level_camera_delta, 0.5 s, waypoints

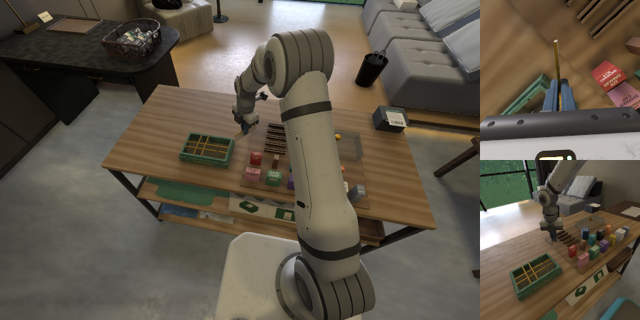R 21 649 607, 0 100 0, 63 0 -77, 3. Base. Camera 770, 0 82 57, 100 0 0

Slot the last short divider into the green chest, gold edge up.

R397513463500431500497 B500500500
